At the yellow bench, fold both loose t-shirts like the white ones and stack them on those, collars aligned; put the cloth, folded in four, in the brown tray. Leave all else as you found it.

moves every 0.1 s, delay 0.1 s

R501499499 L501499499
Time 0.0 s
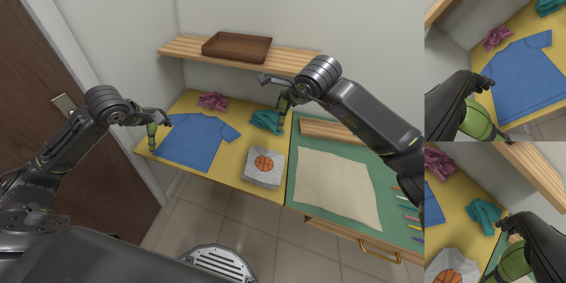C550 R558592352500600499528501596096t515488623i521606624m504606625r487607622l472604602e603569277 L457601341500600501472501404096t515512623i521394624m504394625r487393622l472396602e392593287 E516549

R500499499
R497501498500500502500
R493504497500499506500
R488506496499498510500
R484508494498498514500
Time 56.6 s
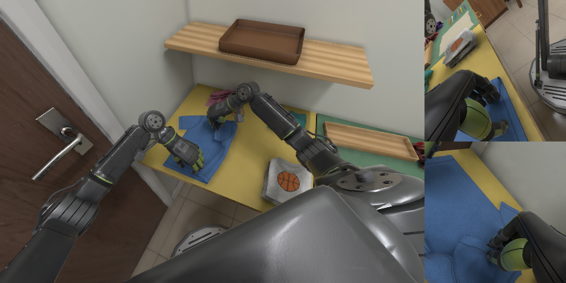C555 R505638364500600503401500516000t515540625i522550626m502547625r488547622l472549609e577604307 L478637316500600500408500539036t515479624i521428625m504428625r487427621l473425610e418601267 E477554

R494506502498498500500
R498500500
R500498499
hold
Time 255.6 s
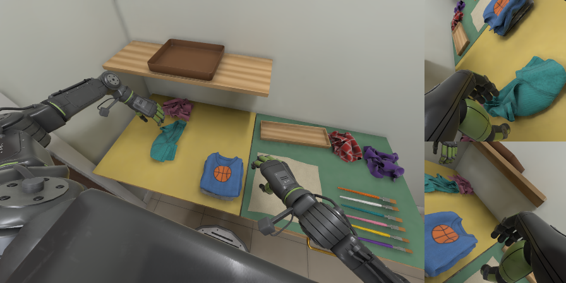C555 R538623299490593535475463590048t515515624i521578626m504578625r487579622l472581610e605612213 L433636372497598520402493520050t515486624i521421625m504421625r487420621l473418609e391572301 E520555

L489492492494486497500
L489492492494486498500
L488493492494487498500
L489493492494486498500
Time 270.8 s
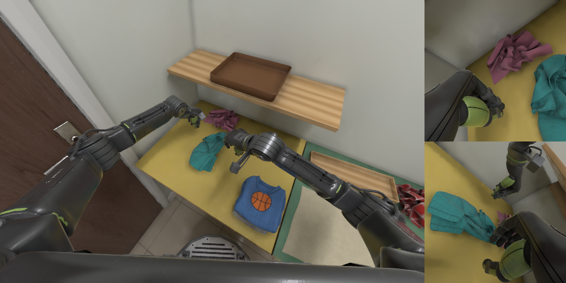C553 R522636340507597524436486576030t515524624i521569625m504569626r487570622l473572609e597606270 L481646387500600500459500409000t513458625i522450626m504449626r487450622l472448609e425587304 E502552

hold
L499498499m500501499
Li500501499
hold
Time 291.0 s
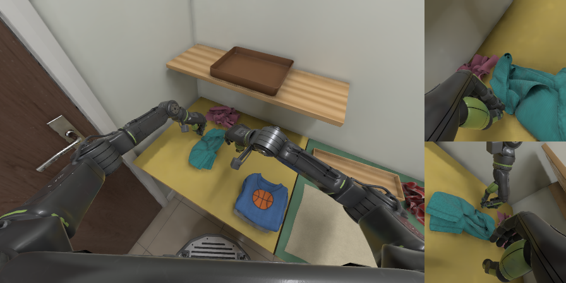C553 R522629340507597524436486576030t515524624i521569625m504569626r487570622l473572609e598603273 L487650378506600503412507452000t513459624i522452625m504450625r487449622l473447609e426590302 E502552

Re499512508 Le495511503
Re499512508 Le496511503
Re499510508 L500499499e497510502
Re499508506 Le498508502
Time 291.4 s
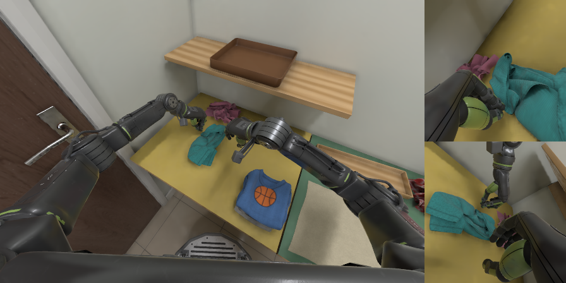C553 R522621341507597524436486576030t515524624i521569625m504569626r487570622l473572609e598600276 L487642378506600503412506452000t513459624i522452625m504450625r487449622l473447609e423587303 E502552

R500500499e499506504 Le499505502
R500500499e499504502
Re500501501
hold
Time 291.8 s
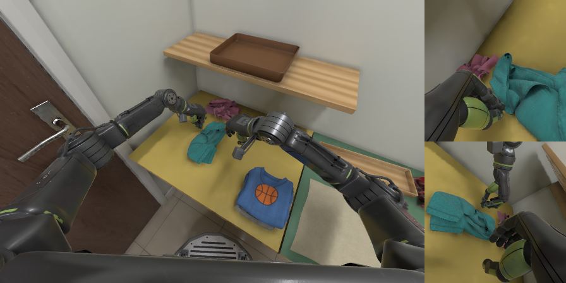C553 R522617340507597524436486576030t515524624i521569625m504569626r487570622l473572609e598600278 L487638378506600503412506452000t513459624i522452625m504450625r487449622l473447609e422586303 E502552

hold
L501501498503506499500
L503502497506512498500t501501499i501494501m500497500r500497500l499497501
L503502497508514498500t501511500i501485502m500489501r500492500l499492501
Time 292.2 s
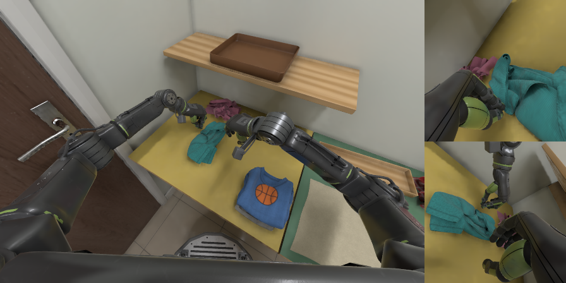C553 R522617340507597524436486576030t515524624i521569625m504569626r487570622l473572609e598600278 L487639378507600506410509458000t513459624i522452625m504449625r487449622l473447609e422586303 E502552

L503501497508515498500t501520500i501477501m499477502r500481500l498483501
L503502497508515499500t501520500i500479500m500484500l500484500
L503502497508514499500t501513500i499485499m501488499r501490500l501490499
L503502496507514498500t501505500i499494499r500493500l501492499
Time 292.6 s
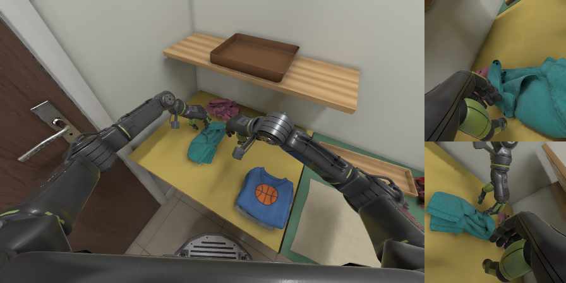C553 R522617340507597524436486576030t515524624i521569625m504569626r487570622l473572609e598600278 L489640377512598516403514481033t514478624i523429626m503430626r487431622l471430610e423589302 E502552

L503502497507514498500
L501504498m500499500
L500506498501502500500t500499500i499501500
L500507498
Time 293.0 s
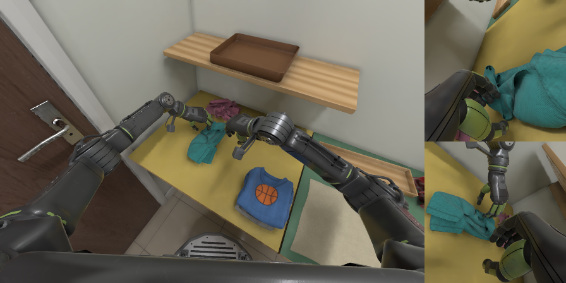C553 R522618340507597524436486576030t515524624i521569625m504569626r487570622l473572609e598600278 L490642377516596521402517497039t515481624i522426625m504427625r487426622l472424609e425591302 E502552

L500507499
L500507499
L500507499
L500504499
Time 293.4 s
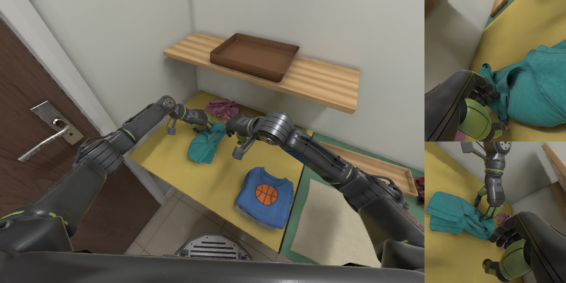C553 R522618340507597524436486576030t515524624i521569625m504569626r487570622l473572609e598600278 L490645376516596521402517497038t515480624i521427626m504427625r487426622l472424609e427592302 E502552

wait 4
L500500499
hold
hold
hold
L500501499i500499500
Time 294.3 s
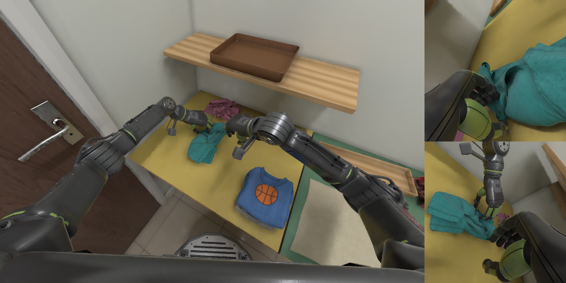C553 R522618341507597524436486576030t515524624i521569625m504569626r487570622l473572609e598600278 L490646377516596521402517497038t515480624i521427626m504427625r487426622l472424609e427592302 E502552

L500503500
hold
L500501499
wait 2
L500501499t500495500i500505500m500505500r500505500l500505500
L501502499
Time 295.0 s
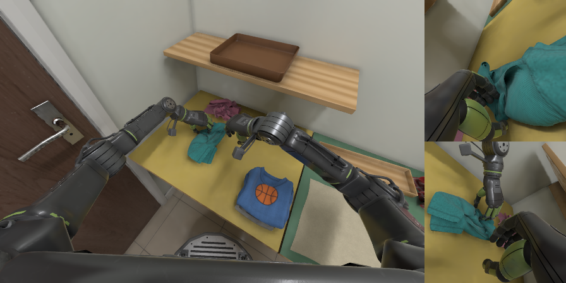C553 R522618341507597524436486576030t515524624i521569625m504569626r487570622l473572609e598600278 L490647377517596521402518497038t515480624i521427625m504427625r487426622l472424609e428593302 E502552

L502502499i500505500m500505500r500505500
L501502499t500496500i500505500m500505500r500506500l501505500
L500502499t500496500i500505500m500505500l500505500
L500502499t500496500i500505500m500505500r500506500l500505500
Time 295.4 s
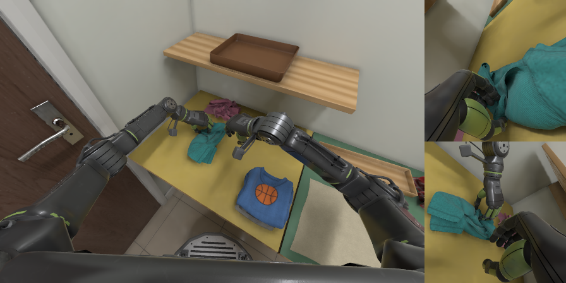C553 R522618341507597524436486576030t515524624i521569625m504569626r487570622l473572609e597600278 L491647377517596521402518497028t515475624i521432625m504433625r487432622l472430609e429593302 E502552

L500503499t500496500i500505500m500505500r500506500l500505500
L500503500t500496500i500506500m500505500r500506500l500506500
Lt500496500i500506500m500505500r500506500l500506500
L499504499t500495500i500506500m500505500r500506500l500506500
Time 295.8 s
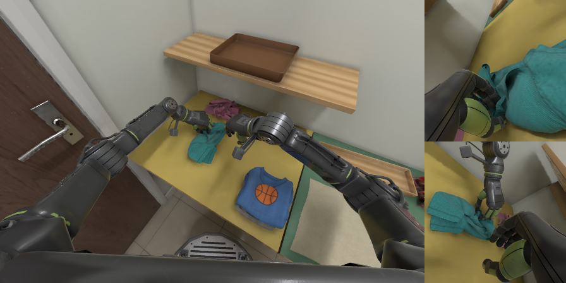C553 R522618341507597524436486576030t515524624i521569625m504569626r487570622l473572609e597600278 L492647377517596521402518498018t515470624i521436626m504439625r487440622l472437609e429593302 E502552

Lt500495500i500502499m500505500r500506500l500506500
Lt500495500m500505500r500506500l501506500
Lt500494500m500506500r500506500l501506500
Lt500494500m500506500r500506500l500506500
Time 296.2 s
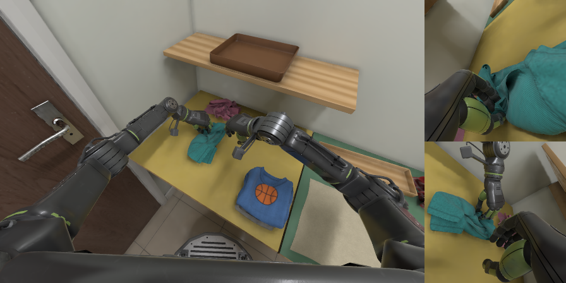C553 R522618341507597524436486576030t515524624i521569625m504569626r487570622l473572609e597600278 L492647377517596521402518498010t515466625i521437626m504444626r487447622l472444609e429593302 E502552

Lt500494499i501500500m500506499l500505500
L498504499t500493499m500507499
Lt500492499
Lm500503498
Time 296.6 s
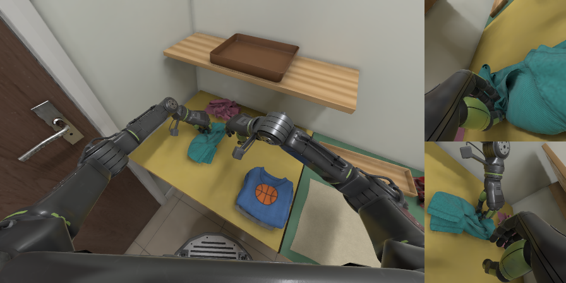C553 R522618341507597524436486576030t515524624i521569625m504569626r487570622l473572609e597600278 L492647377517596521402518497005t515462625i521437625m504448627r487453622l472450610e429593302 E502552

Lt500493498i500502500m500505498r500497500l500497500
Lt501486495i499506499m501507497l500498500
Lt502481492i499510497m501509496
Lt502481492m501509495
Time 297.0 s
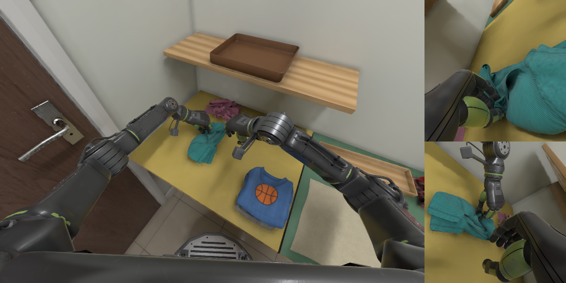C553 R522618341507597524436486576030t515524624i521569625m504569626r487570622l473572609e597600278 L492647377517596521402518497002t515460625i521437625m503448627r487451622l472449609e429593302 E502552

hold
L497502499
L496497501498495503500
L496492502497490504500
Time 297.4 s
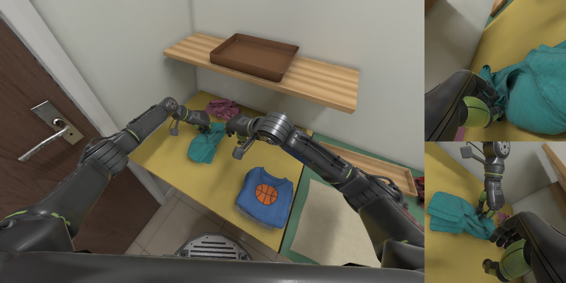C553 R522618341507597524436486576030t515524624i521569625m504569626r487570622l473572609e597600278 L492646377516596521402518496000t517455623i520439625m503449627r487450622l472449610e429593302 E502552

L496488503496488504500
L496485504496487503500e491489504
L496485503497488503500e491488504
L497486503497489503500
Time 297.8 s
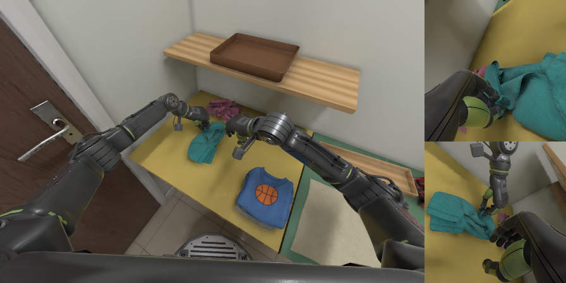C553 R522617340507597524436486576030t515524624i521569625m504569626r487570622l473572609e598600278 L490642379507598517403511477000t517455623i521439625m503449627r487450622l472449610e426589303 E502552

L499491501
L500496500500498500500
hold
hold
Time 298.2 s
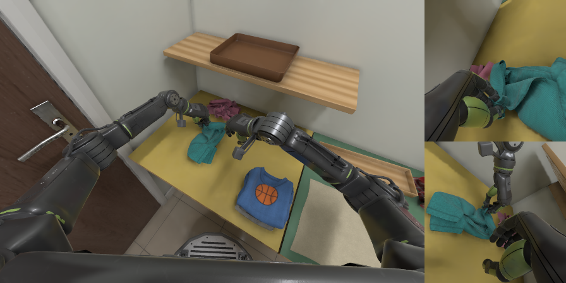C553 R522617340507597524436486576030t515524624i521569625m504569626r487570622l473572609e598600278 L489639379504599516405509470000t517455623i521439625m503449627r487450622l472449610e424587304 E502552

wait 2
L499498499500499500500
L498495502498493500500
L496491506497488500500
L496488507497485500500
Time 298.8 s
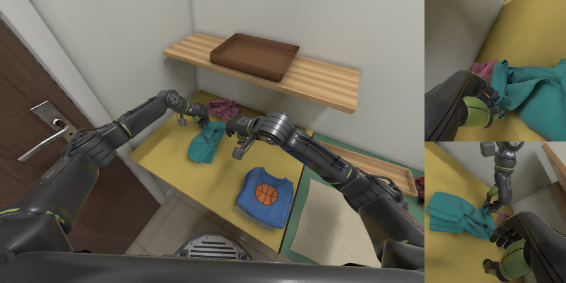C553 R522617340507597524436486576030t515524624i521569625m504569626r487570622l473572609e598600278 L489638380503599514408509463000t517455623i521439625m503449627r487450622l472449610e423586304 E502552

L495488507497485500500
L495488507497485500500
L495489507497485500500
L494489508496485500500
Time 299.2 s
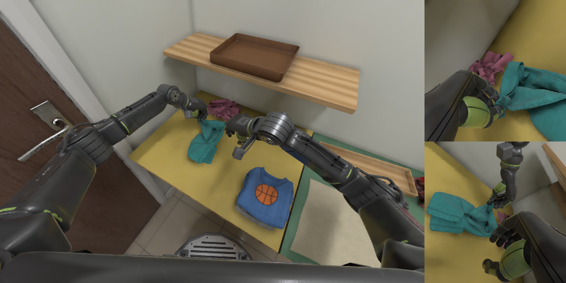C553 R522617340507597524436486576030t515524624i521569625m504569626r487570622l473572609e598600278 L487633384501600510419506442000t517455623i521439625m503449627r487450622l472449610e422583305 E502552

L492488510496485500500
L491488511497484500500
L491488511497484499500
L491489510496485499500
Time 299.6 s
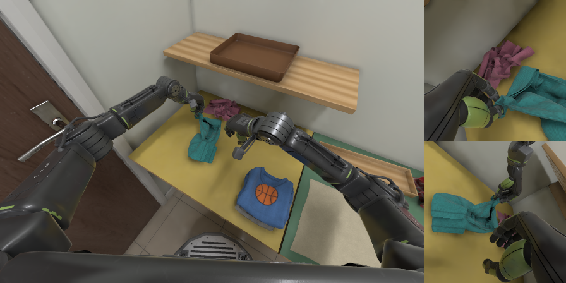C553 R522618340507597524436486576030t515524624i521569625m504569626r487570622l473572609e598600278 L483629388500600504435503424000t517454623i521439625m503449627r487450622l472449610e423580306 E502552

L492489509497487500500
L495492505498492500500
L499497501
hold
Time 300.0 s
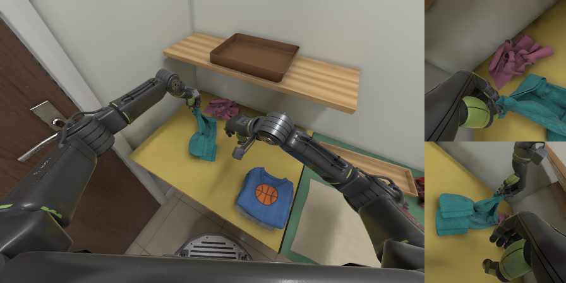C553 R522617340507597524436486576030t515524624i521569625m504569626r487570622l473572609e598600278 L480625392500600500447500415000t517454623i521439625m503449627r487450622l472449610e425577308 E502552

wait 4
Rt500499500i500502501m500500499
Rt500492501i499511502m500492494r501495497l500499500
Rt500482502i497522502m501478477r501478485l503486496
Rt500471500i495531499m502477462r502472467l506470479
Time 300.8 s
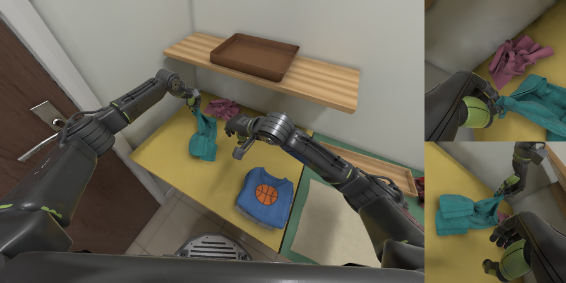C553 R522617340507597524436486576032t515522625i521572626m504567624r487569621l473572609e598600278 L480625392500600500447500415000t517454623i521439625m503449627r487450622l472449610e425577308 E502552

Rt500475498i495523497m502485462r502476454l506469461
Rt500482497i497515496m501495476r502491460l503482460
Rt500490497m500498489r501498481l500496472
Rm500499494l500500490
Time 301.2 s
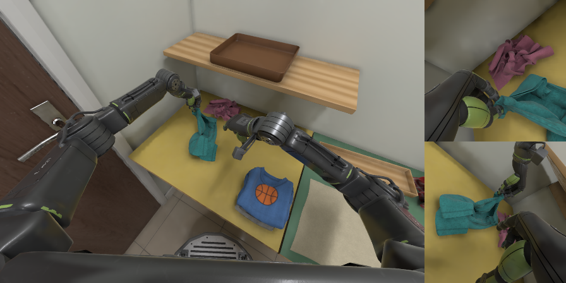C553 R522617340507597524436486576065t515493624i516603625m506544581r490539574l479538572e598600278 L480625392500600500447500415000t517454623i521439625m503449627r487450622l472449610e425577308 E502552

Rt500497499m500500495r500500498l501500498
R499499499t500507502i500492502r500501497l500501498
R495501503502498499500t500518502i499481502 L499499499
R490504509503495497500l500501498 L499500500
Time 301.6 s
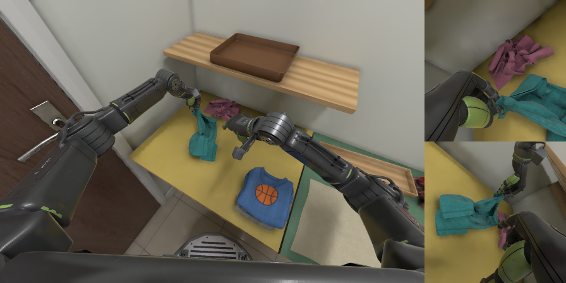C553 R522618340507597524436486576070t515489623i516604624m506543574r490539567l479538562e597600278 L480625392500600500447500415000t517454623i521439625m503449627r487450622l472449610e425577308 E502552

R488505511504493496500i500487500 L499501501
R487504511504493497500t500509500i500489500 L500502501
R488505511504493497500t500511500i500488500 L499501500
R488505511504493497500t500511500i500488500 L499501500
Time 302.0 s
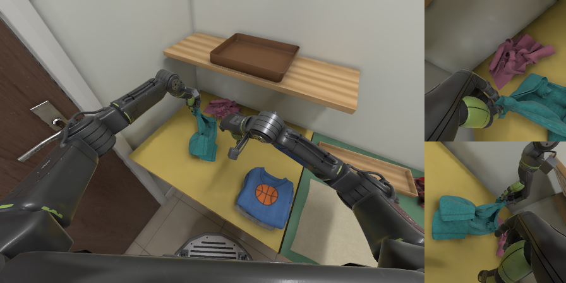C553 R517620345509595529429486569042t515507625i515584625m506543574r490540566l479539560e594600281 L480626392500600500447500415000t517454623i521439625m503449627r487450622l472449610e426577308 E502552

R488504511504493497500t500509500i500495500 L499501500
R488504511504493496500t500499500i500498500 L500501500
R488505511504494496500t500505499i501492499m500500499r500500498l500500499 L500501500
R488505511504494497500t500500499i500499500m500500501r499500500l500500499 L499501500
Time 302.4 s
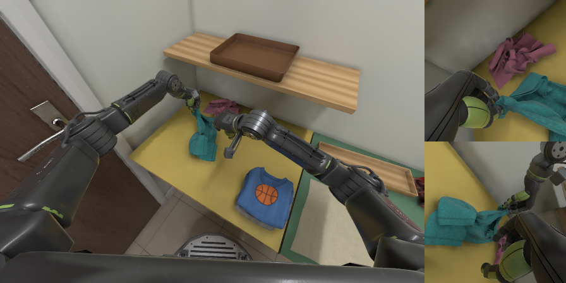C553 R512622351511593536421486560026t515518625i515574626m506543574r490540566l479539560e590599284 L480627393500600500447500415000t517454623i521439625m503449627r487450622l472449610e426578308 E502552

R489504511504493497500t500507499i500493499m500500499r500500499 L499501500
R489505511504493497500t500502500i500502500m500500501r500500501l500500501 L499501500
R490506511503494498500t500504500i500497500m500501500r500501500l501500500
R493507512503495498500t500500501i500503500r500500501
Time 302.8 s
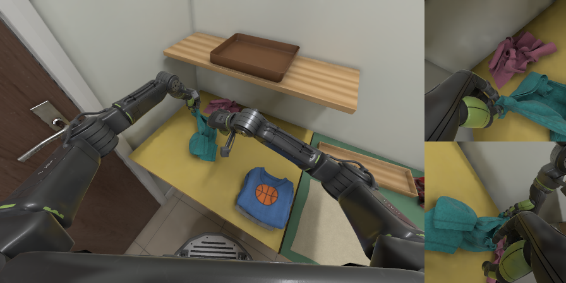C553 R507625357512590542415488551020t515521624i515569625m506543573r490540565l479539559e586598287 L479628393500600500447500415000t517454623i521439625m503449627r487450622l472449610e427578308 E502552

R494508513504495498500
R495508513504495499500t500499500
R495508513504496499500
R495508512504496498500
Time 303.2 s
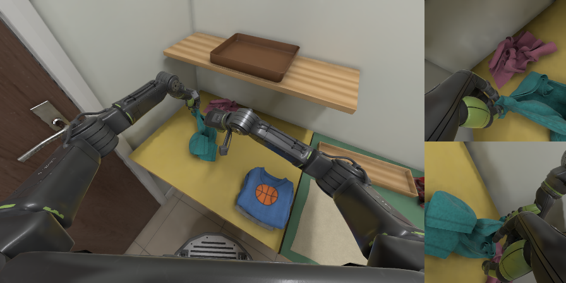C553 R504629363511587547411488544022t515521625i515572625m506544574r490540566l479539559e583598289 L479628393500600500447500415000t517454623i521439625m503449627r487450622l472449610e427578308 E502552

R494508512503495498500
R495508513503495499500
R495508513504496499500
R495508513504496498500
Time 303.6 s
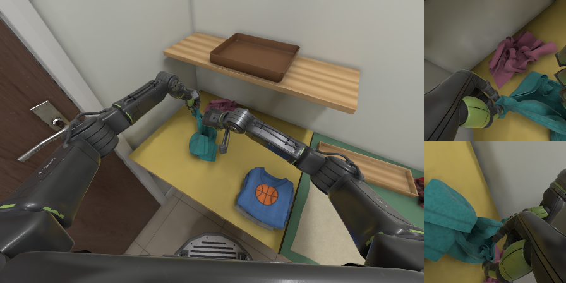C553 R502633369510585552408488537022t515521624i515572625m506544574r490540566l479539559e580597291 L479628393500600500447500415000t517454623i521439625m503449627r487450622l472449610e427578308 E502552

R494508513504495498500
R494507512503496499500
R497504507502498499500
R499500501501499500500
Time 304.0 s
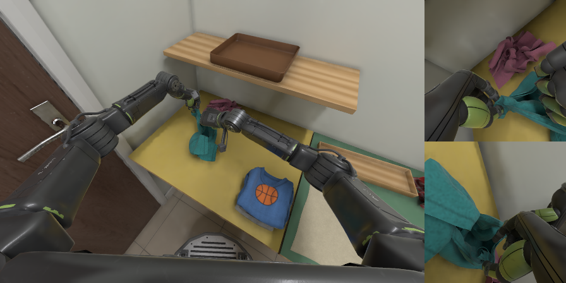C553 R499637376509582557405489530022t515521624i515572625m506544574r490540566l479539559e575596293 L479628393500600500447500415000t517454623i521439625m503449627r487450622l472449610e427578308 E502552

R501499499
hold
hold
hold
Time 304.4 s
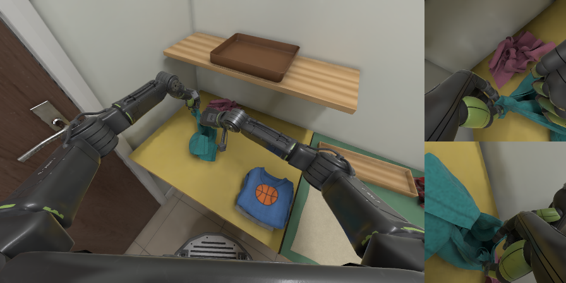C553 R499637376508581558405489529022t515521624i515572625m506544574r490540566l479539559e575596293 L479628393500600500447500415000t517454623i521439625m503449627r487450622l472449610e427578308 E502552

R500502502500501498500t500502500
R500506505499503496500t500508499i500494499m500499499r500501498l500500499
R500507506498503496500t500503500i500499500m500499500r500500499l499500500
R500507506498503496500t501508498i501493499m500500498r500500498l500500499
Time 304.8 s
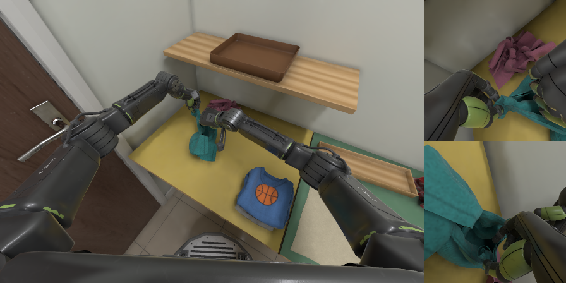C553 R499639378513582556406493532016t515525624i515569625m506544573r490540565l479539559e573596294 L479628393500600500447500415000t517454623i521439625m503449627r487450622l472449610e427578308 E502552

R500507506499503496500t500497501i500501501m500500501r500500501l500500501
R500507506499503496500i499501501
R501507507498504495500
R500506506498503496500t500498500
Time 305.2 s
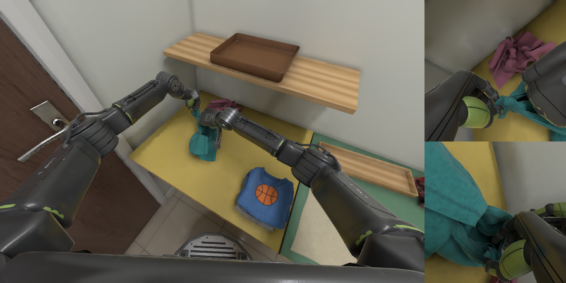C553 R500643381521582553407500537017t515524625i515570625m506543574r490540566l479539559e568595296 L479628393500600500447500415000t517454623i521439625m503449627r487450622l472449610e427578308 E502552

R500503503500502498500
R501500500500501499500
hold
hold
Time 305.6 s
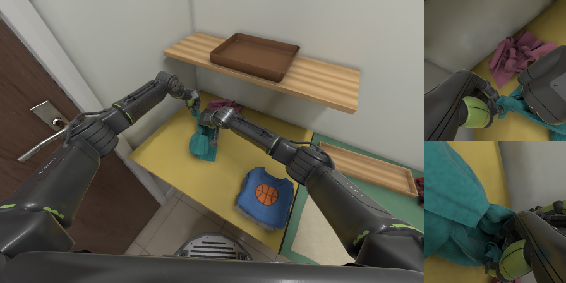C553 R500645383525582552408503539018t515523624i515570626m506543574r490540566l479539560e564594297 L479628393500600500447500415000t517454623i521439625m503449627r487450622l472449610e427578308 E502552

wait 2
R500498499
hold
R501498498
R501498498
hold
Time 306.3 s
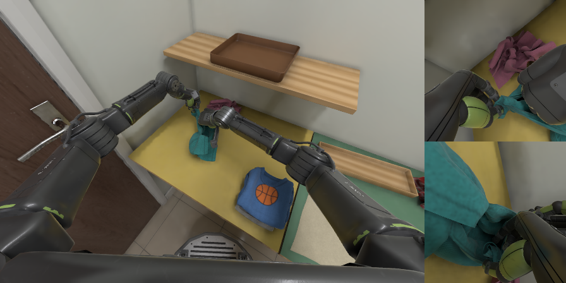C553 R500644383525582552408503539018t515523624i515570626m506543574r490540566l479539560e564594297 L479629393500600500447500415000t517454623i521439625m503449627r487450622l472449610e427578308 E502552

hold
Rt500505500i500494500
hold
R501499499t500505500i500494500
Rt500504500i501493500
Rt500504500i501494500
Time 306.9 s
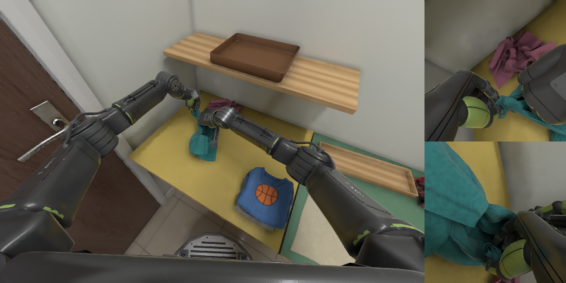C553 R500644383525582552408503539011t515528624i515565626m506543574r490540566l479539560e564594297 L479628393500600500447500415000t517454623i521439625m503449627r487450622l472449610e427578308 E502552

Rt500504500i501493500
Rt500504500i501493500
R500499499t500504500i501494500
Rt500504500i501493499
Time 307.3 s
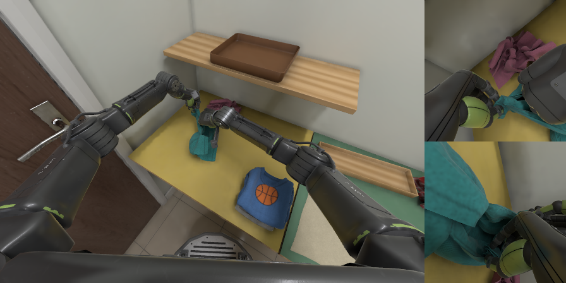C553 R500645383525582552408503539003t515532624i516557626m506543574r490540566l479539560e564594297 L479628393500600500447500415000t517454623i521439625m503449627r487450622l472449610e427578308 E502552

Rt500504500i501493499
Rt499505500
Rt499505500i500494499
Rt500507500
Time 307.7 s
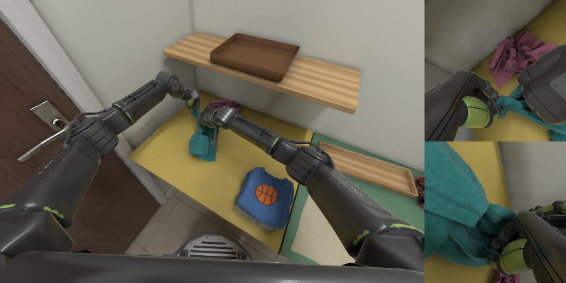C553 R500645383525582552408503539000t515535625i517552626m506543574r490540566l479539560e564594297 L479628393500600500447500415000t517454623i521439625m503449627r487450622l472449610e427578308 E502552

Rt501507498i501494498
Rt501514495i502487495m500500497r500500498l500500498
Rt502519492i503480492r500500497
Rt502521492m500500497l501500497
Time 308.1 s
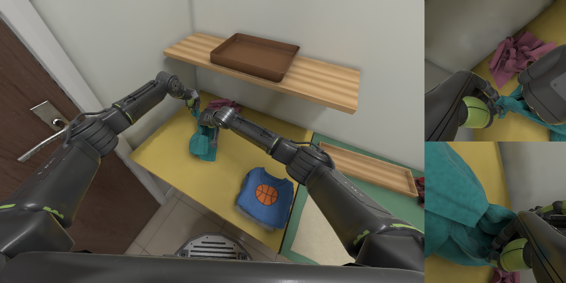C553 R500645383525582552408503539000t515536625i517551625m506543574r490540566l479539559e564594297 L479628393500600500447500415000t517454623i521439625m503449627r487450622l472449610e427578308 E502552

R501499499i503481492m500500497r500500497
Rt502522492i502481491m500500497r500500497l501501497
Rm500500497
R501500499m500500497r500500497l500500498
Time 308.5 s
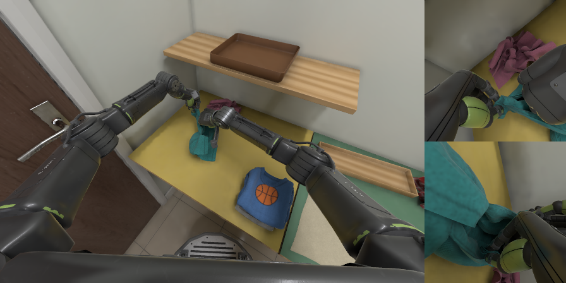C553 R500645383525582552408503539000t515535625i518549625m506543569r490540562l479539556e564594297 L479628393500600500447500415000t517454623i521439625m503449627r487450622l472449610e427578308 E502552

Rt503522492m500500497r500500497l500500498
Rm500500497l500500498
Rm500500497r499501498l500501498
Rm500501498r499501498l500501498
